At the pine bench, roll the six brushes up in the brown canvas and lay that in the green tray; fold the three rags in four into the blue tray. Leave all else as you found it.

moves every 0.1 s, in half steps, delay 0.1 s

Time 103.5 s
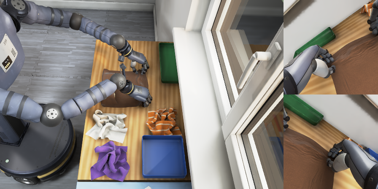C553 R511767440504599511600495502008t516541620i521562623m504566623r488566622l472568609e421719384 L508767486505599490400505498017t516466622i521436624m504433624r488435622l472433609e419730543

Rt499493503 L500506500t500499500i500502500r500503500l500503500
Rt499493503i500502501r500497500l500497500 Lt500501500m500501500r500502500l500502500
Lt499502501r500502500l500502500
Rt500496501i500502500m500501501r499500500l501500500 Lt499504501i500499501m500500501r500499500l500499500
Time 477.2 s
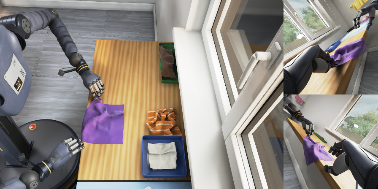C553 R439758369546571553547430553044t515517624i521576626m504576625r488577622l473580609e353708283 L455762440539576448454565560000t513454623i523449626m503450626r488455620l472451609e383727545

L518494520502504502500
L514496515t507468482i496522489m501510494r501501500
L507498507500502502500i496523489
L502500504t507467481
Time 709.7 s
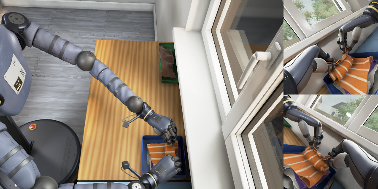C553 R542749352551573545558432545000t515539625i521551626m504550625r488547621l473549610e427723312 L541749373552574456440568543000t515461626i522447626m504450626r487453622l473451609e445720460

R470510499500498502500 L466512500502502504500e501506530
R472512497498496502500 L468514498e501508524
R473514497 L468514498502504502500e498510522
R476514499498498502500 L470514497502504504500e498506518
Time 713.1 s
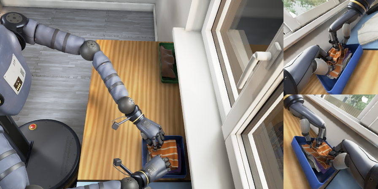C553 R530756352532588535569453555003t515537624i521555625m504556625r488556621l472558610e423714303 L526758371533588466429547553003t515463624i521445626m504445625r487445622l472442610e450709466

R502498504t500494500i500507500m500506500r500507500l500507500 L504496498t500507500i500493500m500493500r500492500l500492500e500496496
R502498504t500495500i500504500m500505500r500506500l501506500 Lt500506501i500496501m500495501r500494500l500494500e501500494
R502498502i500503500m500505500 L502498500i500496500r500495500l500495500
R500498500t500496500i500503500m500504500r500503500l500503500 L500498500t500504500i500497500m500497500r500496500l500496500
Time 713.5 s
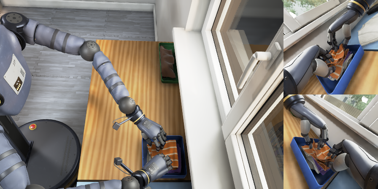C553 R530755352532588535569453555016t515531624i521563625m504562625r488563621l472565610e424714304 L527757371533588466429547553016t515468624i521437625m504437625r487437622l472435609e450709465

R494498497 L496496504l500498500
R489496493i500502500m500502500r500502500l500502500 L493496509t500502500i500498500m500498500l500498500
R485496490 L491496513
R485496490t500498500i500502500m500501500l500502500 L490496515t500502500i500498500m500498500r500499500l500499500
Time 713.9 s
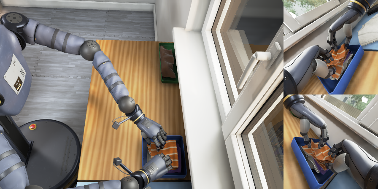C553 R529754351532588535569453555023t515528624i521566625m504566625r488566621l472568610e423713302 L526756371533588466429547553023t515472624i521434625m504434625r487433622l472432609e450709466

R485496490r500501500 L490494515l500499500
R485492490t500497500i500502500m500502500r500502500l500503500 L489492513t500502500i500498500m500498500r500497500l500498500
R487486491 L489484511l500498500
R489480491t500497500i500503500m500503500r500503500l500503500 L489476511t501503500i500497500m500497500r500497500l500497500
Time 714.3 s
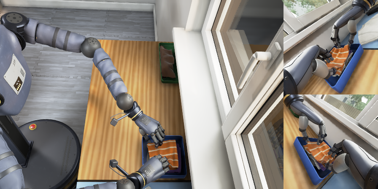C553 R526753349532588535569453555027t515526624i521568625m504567625r488568621l472570610e419713299 L524755375533588466429547553027t514474624i521432625m504432625r487432622l473430609e450709472

R491472495 L491472509
R495472494t500498500m500503500r500502500l500502500 L493470507t500503500i500498500m500497500r500498500l500497500
R498478498 L494476505i500499500
R498488498m500501500r500501500 L496486504t500501500m500499500l500499500
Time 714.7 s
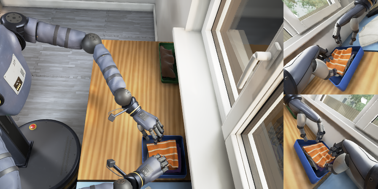C553 R524748348532588535569453555032t515523624i521571625m504570625r488571621l472573610e418710297 L522749376533588466429547553033t515477624i521429625m504429625r487429622l473427609e451707476

R498494498
hold
hold
Rt500499500i500501500m500501500r500501500l500501500 Lt500501500i500499500m500499500r500499500l500499500
R496496500 L496496502502500500500
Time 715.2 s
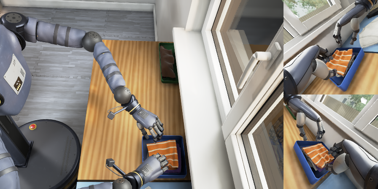C553 R524746347532588535569453555033t515523624i521571625m504572625r488572621l472574610e417709296 L521748377533588466429547553034t515478624i521429625m504428625r487428622l473426609e451706477

R490490501t500497500i500504500m500503500r500503500l500503500 L491488509t500503500i500497500m500497500r500497500l500497500
R482480500498500500500 L482480518
R476474501t501495500i500504500m500504500r500504500l500504500 L474472523502498500500t500504500i500496500m500497500r500496500l500496500
R470470503498502502500i500503500r500503500l500504500e479468478 L471468527t500504500i500496500m500497500r500497500l500497500e500478538
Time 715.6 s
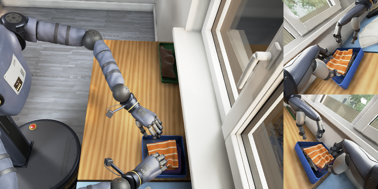C553 R522744347532588534569453556039t514521624i521574625m504574625r488574621l472576610e415708295 L519745379533588467429546553039t515480624i521426625m504426625r487426622l473424609e451705480

R468470503498502502500t500495500i500504500m500504500r500504500l500504500 L469468530502498502500t500504500m500497500r500497500l500497500
R468472503498502500500t500496500i500504500m500504500r500504500l500504500 L469472534502498502500t500504500i500496500m500496500r500496500l500496500
R466478506t500496500i500504500m500504500r500504500l500503500 L467478534502498502500t500504500
R467484508498502500500t500495500i500504500m500504500r500504500l500504500 L468482536502496500500t500505500i500495500m500495500r500495500l500495500
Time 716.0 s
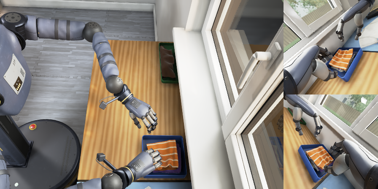C553 R515738348532589532570455555048t515515624i521578625m504579625r488579621l472581610e410701290 L513739386533589469428545553047t515484624i521422625m504422625r487422622l473419609e450700489

R465488510496502502500r500503500 L466486538502496502500i500497500m500497500l500497500
R463490512498502502500t500495500i500505500m500505500r500505500l501503500 L466490540502496502500t500505500i500495500m500494500r500494500l500495500
R465488514498504500500t500497500i500503500m500503500l500503500 L466490542504496502500i500497500m500497500r500497500l500498500
R465490512t500495500i500506500m500506500r500506500l500505499 L464492540t500506500i500494500m500494500r500495500l500496499e488486540
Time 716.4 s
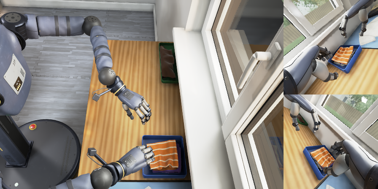C553 R507735350532590530571456555058t515510624i521583625m504583625r488583621l472585610e405698287 L505735394534590471426544551057t515489624i521417625m504417625r487416622l473414609e448700498

R465488512498504502500t500497500i500503500m500503500r500503500l500503499 L466490540502498502500t500503500i500497500m500497500
R463492512496504502500t500494500i500506500m500506500r500505500l500505498 L466490540502496502500t500506500i500494500m500494500r500494500l500496499
R465490512t500497500i500503500m500502500r500502500l500502499 L466490540502496502500t500503500i500497500m500497500r500496500l500499500
R465492512498502502500t500494500i500506500m500506500r500506500l500506498 L466490540504496502500t500506500i500494500m500494500r501494500l500497499
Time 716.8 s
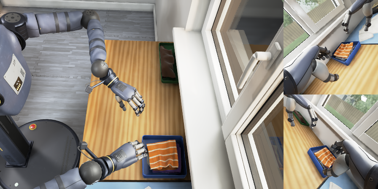C553 R500733352532591527573458553068t515506624i521588625m504588625r487589621l472590609e400694284 L498733403534590474425543550068t515494624i521412625m504412625r487411622l473410608e445698507

R465490512498504502500t500497500i500503500m501503500r500503500l500503499 L466490540504496502500m500497500r501497500l500496499
R465490512498504502500t500493500i500506500m501506500r500506500l500505498 L466490540502496502500t501506500i500494500m500494500r500494500l500493497
R465490512498504500500t500497500i500502500m500503500r500503500l500502499 L466490540502496502500r500496500e480484538
R463490512496502500500t500494500i500506500m500506500r500506500l500505498 L466490540502496502500t500506500i500494500m500494500r500494500l500495498
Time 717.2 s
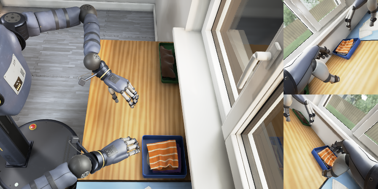C553 R492731355532591525575459552079t515500624i521594625m504594625r487594622l472595607e395693282 L490731412534591477423541548080t515501624i521406625m504406625r488405622l473405607e441696516

R463490512496502502500t500497500i500503500m500504500l500503499 L466490540502496502500t500504500
R465490512498504502500t500494500i499504501m500506500r500506500l500505498 L466490540502496502500t500505500i500496500m500494500r500495500l499494497
R465490514t500497500i499503500m500503500r500503500l500502499 L466490540504496504500t500504500i500497500r500496500
R467490512498502502500t501495499i500505499m500506500r500505500l500504498 L468490538t500504499i500496499m500495500r500495500l499496498
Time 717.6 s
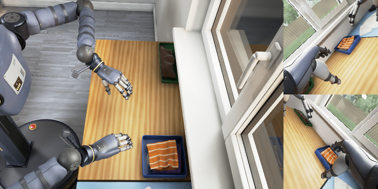C553 R484729357532592522577461551091t515494624i521600625m504600625r487600622l472600605e390691281 L483729421534592479421540546093t515507624i521399625m504400625r488399622l473400605e436694524

R471492509m500504500 L471490533502498502500t500503499i500497499
R479494508498502500500t500496499i500506498m500504500r500504500 L479494524i500498499m500497500r500497500l500498499
R487498506l500501499 L488496515
R494500503t500499500i500503499 L495500509t500501500
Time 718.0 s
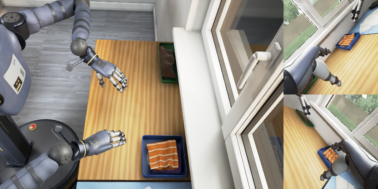C553 R478727359532593521578462550096t515489623i521603625m504605625r487606622l472604603e387690280 L476727429533593481419538546096t515511623i521397625m504395626r488394622l472396603e431692530

R498500500 L500500502502498500500
hold
L500500500500500500500
hold
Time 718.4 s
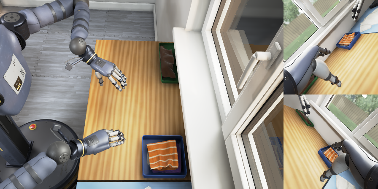C553 R477727360531593520578462550096t515488623i521606624m504606625r487607622l473601604e387690280 L476727429533593482419537545096t515512623i521398625m504394626r488393622l472396602e431692530

hold
hold
hold
hold
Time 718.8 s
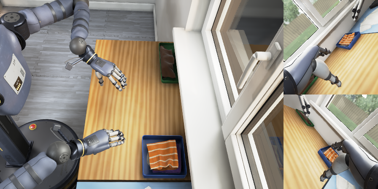C553 R477727360531593520578462550096t515488623i521606624m504606625r487607622l473601604e387690280 L476727430533593482419537546096t515512623i521398625m504394626r488393622l472396602e430692531

hold
hold
hold
hold
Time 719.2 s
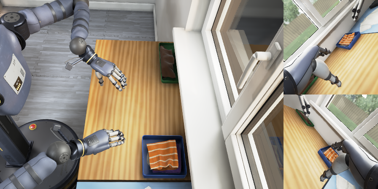C553 R477727360531593520578462550096t515488623i521606624m504606625r487607622l473601604e387690280 L476727430533593482419537546096t515512623i521398625m504394626r488393622l472396602e430692531

hold
hold
hold
hold
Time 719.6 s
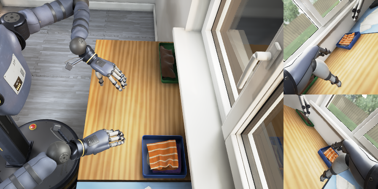C553 R477727360531593521578462550096t515488623i521606624m504606625r487607622l473601604e387690280 L476727430533593482419537546096t515512623i521398625m504394626r488393622l472396602e430692531

done
